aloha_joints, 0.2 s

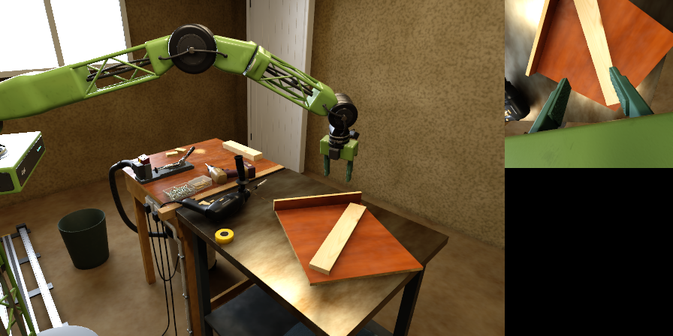R joints 16 70 49 11 55 -56, 1144 -271 1106, 15 11 -98, 56 -83 -1, 66. Torso joints 952. Base. Camera 530 -1127 1589, 31 86 -41, 94 -34 0
[0.277, 1.220, 0.856, 0.185, 0.958, -0.972, 0.63, 0.952, 0.000, 0.000, 0.000]

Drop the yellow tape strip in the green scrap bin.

[0.253, 1.134, 0.998, 0.159, 0.919, -0.864, 0.31, 0.952, 0.000, 0.000, 0.000]
